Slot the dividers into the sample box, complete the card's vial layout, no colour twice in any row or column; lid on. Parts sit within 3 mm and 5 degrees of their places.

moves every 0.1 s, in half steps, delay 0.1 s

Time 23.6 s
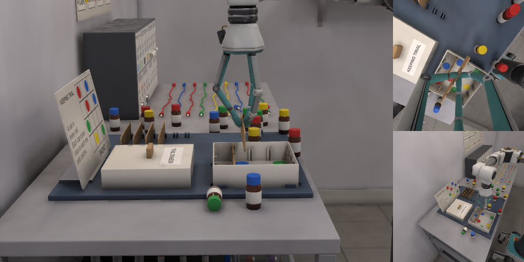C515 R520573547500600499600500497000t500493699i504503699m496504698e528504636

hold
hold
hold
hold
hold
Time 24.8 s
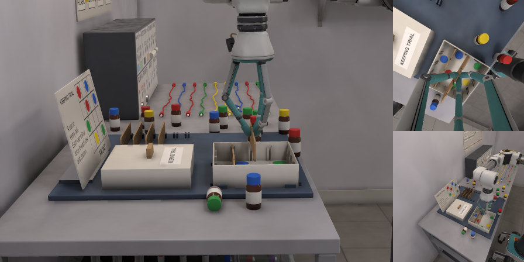C515 R523577543501600499600499497000t500493699i504503699m496504698e527506632

R502522498
R503524497
R503518497
hold
hold
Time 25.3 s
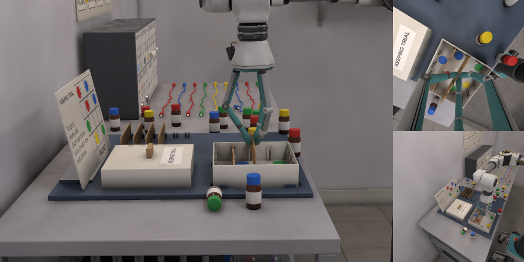C515 R523581543501600499600499497000t500493699i504503699m496504698e527508632

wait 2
R502508498
R502516498
R502526498
R500530498
R500528498
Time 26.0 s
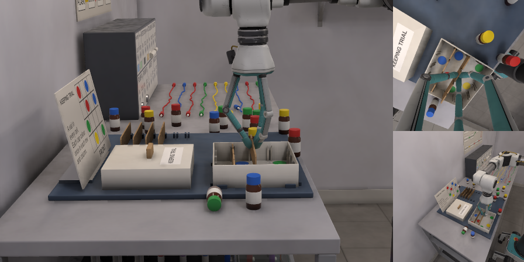C515 R523583543501600499600499497000t500493699i504503699m496504698e527509632

R500524498
hold
hold
hold
R502500498
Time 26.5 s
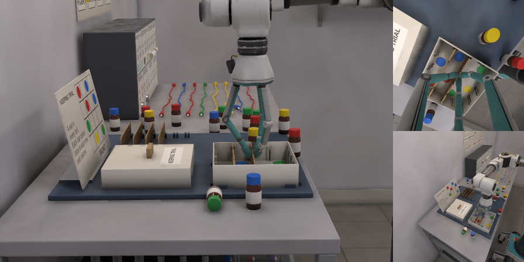C515 R523588543501600499600499497000t500493699i504503699m496504698e527512632

hold
hold
hold
R502500498502500500500
hold
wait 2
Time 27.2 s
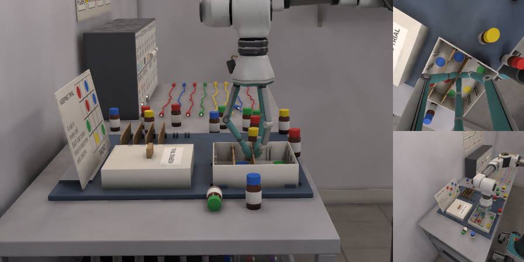C515 R523588543500600499600500497000t500493699i504503699m496503698e527512632

Rt500508497i490493495m510494495
R500498500t500500501i500500501m500500501
Rt500499500i501500500m499500500
R500494500t500499500i501501500m499501500
R500480500t500498499i502500499m499501499
R495466505t500498499i502501499m498501499
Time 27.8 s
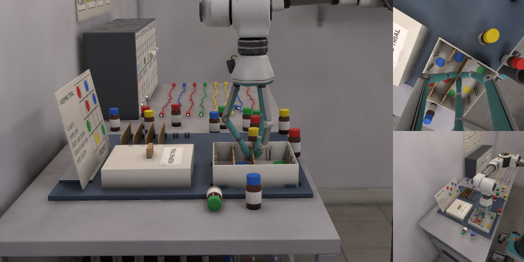C515 R523588543500600499600500497004t500491699i505505699m494505699e527512632

R478458526t500492500i510504500m492503500
R457460552t500494501i511504501m491504501
R432472581i509503501m493503501
R418482600t500499500i502501500m498501500
R409490610t500499500i499499500
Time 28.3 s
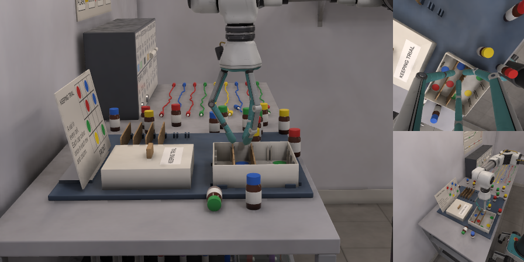C515 R516581551500600499600500497023t500483699i517510700m485509699e528508638

R404494615m500499500
R403498617
R403498617
R403498617
R404498615
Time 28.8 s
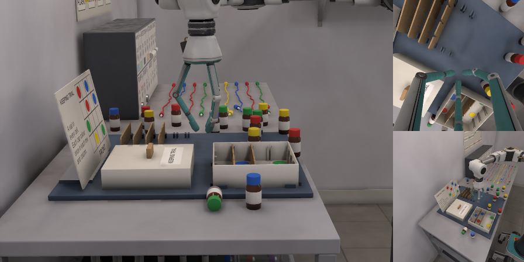C515 R497581574501600499600499497022t500483699i515508700m485509699e531508655

R407498612
R412498605
R424498591
R437498576
R455502553
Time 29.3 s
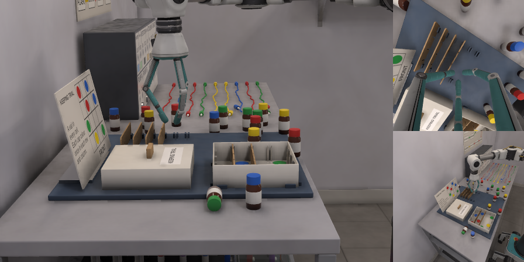C515 R479581596501600499600499497022t500483699i515508700m485509699e535508665

R471504536
R486504517
R494502507
R500500500502500500500
hold
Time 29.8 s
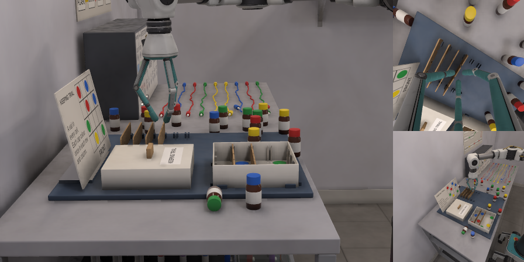C515 R474582602501600499600499497022t500483699i515508700m485509699e536508666

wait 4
R500496498
hold
hold
R503496497
hold
hold
R502506498t500501500i498499500m502499500
R500514498t500507498i490495497m509495497
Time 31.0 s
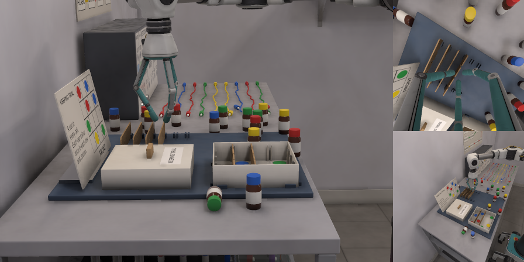C515 R474581602501600500600499497022t500483699i515508700m485509699e535508666

R502526498t500502499i497499499m502499499
R502532498t500500501i501501501m499501501
R502532498
R502526498i503501501
R500516498500500502500
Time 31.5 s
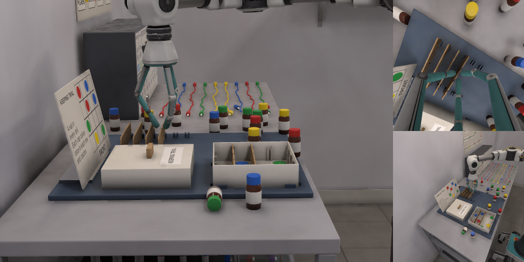C515 R474586602501600500600499497017t500485700i513508700m487508699e535511666

hold
hold
hold
hold
Rt500506500i495498500m505497500
hold
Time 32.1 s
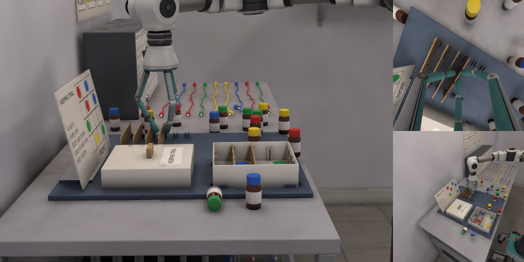C515 R474589602500600500600500497018t500485700i514508700m486508700e536512666

Rt500506500i495497500m505497500
Rt500506500i495497500m505497500
Rt500506500i495497500m505497500
Rt500501499i495497499m501499499
Rt500504498i497497498m503497498
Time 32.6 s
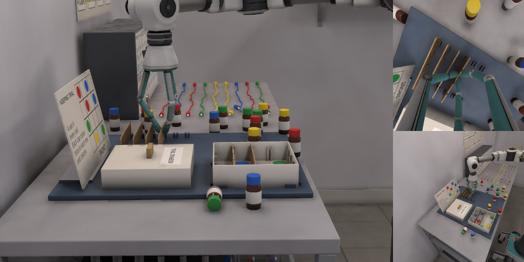C515 R474589602500600500600500497004t500492701i507505700m493505701e536512666

Rt500511496i490493495m511493495
Rt500518493i484489492m518488492
Rt500521491i479486489m522486489
Ri480485489m520485489
hold
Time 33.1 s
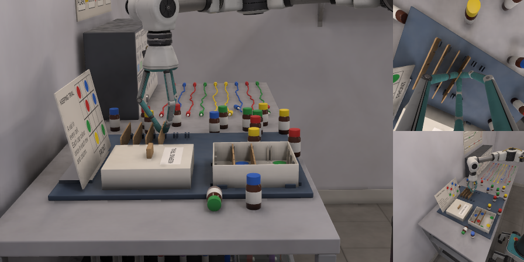C515 R474589602500600500600500497000t500494699i504505699m496505699e536512666

hold
R503480497m519485490
R505462495
R513438487
R526424475
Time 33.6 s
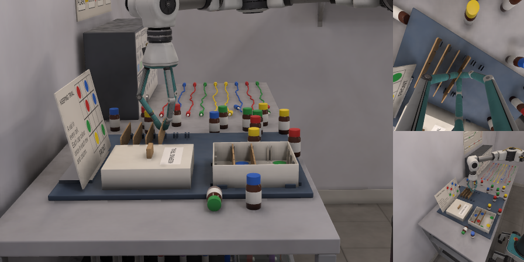C515 R474586602500600500600500497000t500494699i504504699m496504699e536511666

R543424456
R559432440
R578448421i481484490m519484490
R590462410
R599474402
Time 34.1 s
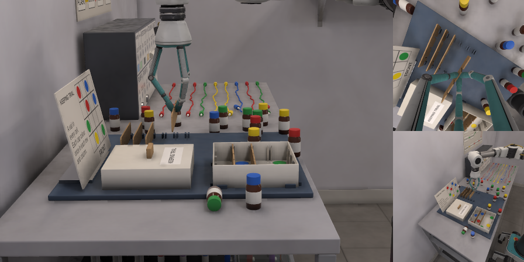C515 R484573592500600500600500497000t500494699i504504699m496504699e535505665

R603484399e486488462
R606492395
R606496397i482483490m518483490
R606498395
R604498397498500500500
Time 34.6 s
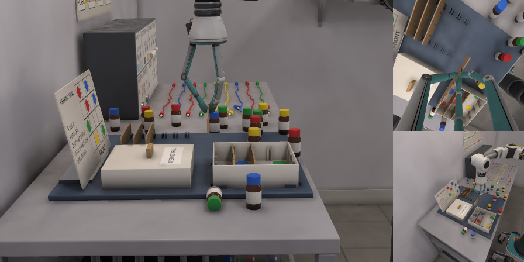C515 R504571572499600500600501497000t500494699i504504699m496504699e532502657

R604498395
R604498397
R600500402
R592502410498500498500
R577508423
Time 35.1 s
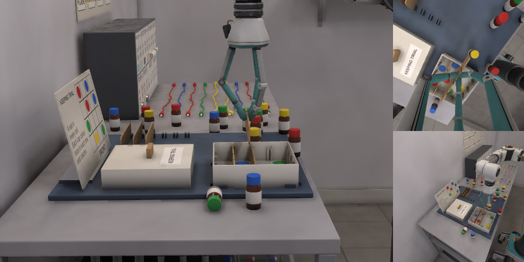C515 R523571552499600499600501497000t500493699i504504699m496503699e529502643

R563514439
R542520458
R524524477
R510518490t500520492i483483490m517483490
hold
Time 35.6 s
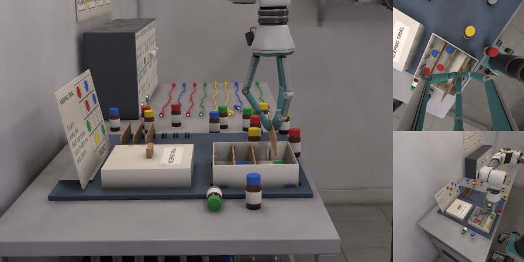C515 R533574542500600499600500497000t500493699i504503699m496503699e527503632

hold
hold
R502500498500500502500
hold
hold
hold
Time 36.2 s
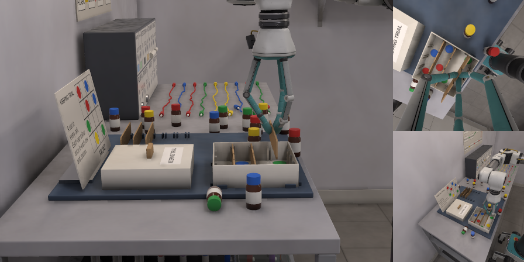C515 R534575542500600498600500497000t500493699i504503699m496503699e527504632

R500500498
R500502498500500502500
R500508498i484483490m516483490
R502512498
R502516498
R502518498
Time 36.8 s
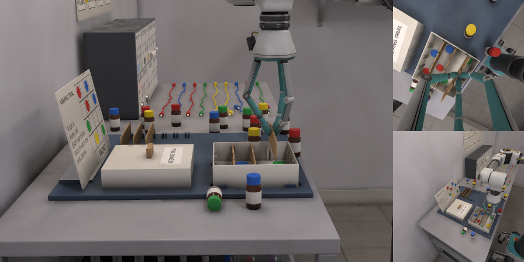C515 R533576542499600498600501497000t500493699i504503699m495503699e527505632

R503520497
R503522497
R503518497i485483491m515482491
hold
hold
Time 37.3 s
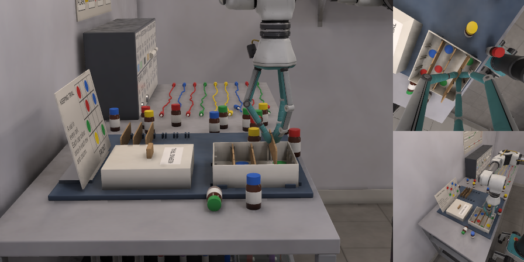C515 R533580542499600498600501497000t500493699i504503699m495503699e527507632

hold
hold
R500508498
R500516498
R502526498
R502530498
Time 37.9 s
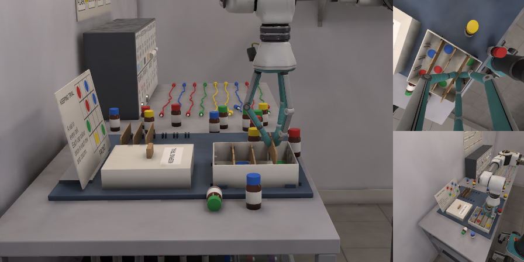C515 R533582542499600498600501497000t500493700i504503699m495503699e527508632

R502528498
R502522498
R500514498
hold
hold
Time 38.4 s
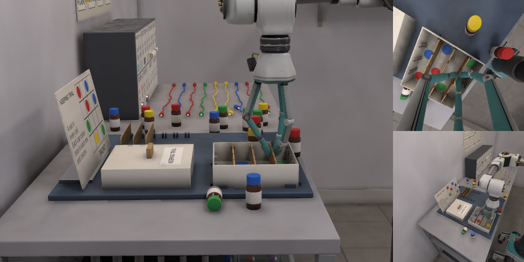C515 R534587542499600498600501497000t500493700i504503699m495503699e527511632

Ri486483491m514482491
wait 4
R500500498
hold
hold
Rt500511496i493491496m507491496
R500498498t500499500i500500501m500500501
R500496498i501500500m499500500
R500492498t500499500i501500500m499500500
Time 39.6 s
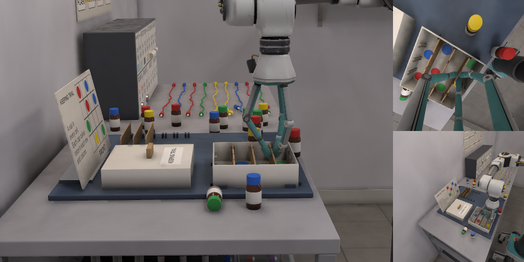C515 R533588542499600498600501497001t500492700i505504699m495504699e527511632

R500478500t500498500i502500499m498500499
R495464505i503500499m497500499
R474456525t500492500i509504500m491504500
R448458548i510504500m490504500
R420470572502500500500
